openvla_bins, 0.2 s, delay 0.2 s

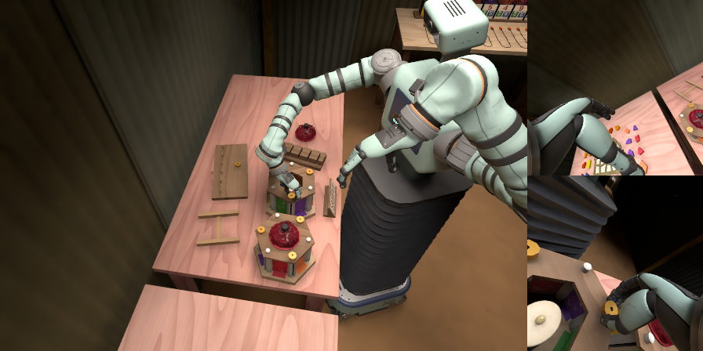R 102 71 1212, 3 65 76, 72 51 -47, 19, tips 13 24 104, 20 55 106, 6 57 105. L 189 -3 600, 3 66 75, 97 -20 14, 81, tips 13 10 103, 18 -89 104, 3 -90 105. Base. Camera 1987, -3 -65 -76

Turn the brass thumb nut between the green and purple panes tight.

128 128 128 129 158 163 14 129 127 128 128 128 127 128 128 128 128 128 128 128 128 128 255 128 128 128 128 128 128 128 128 128 128 128 128
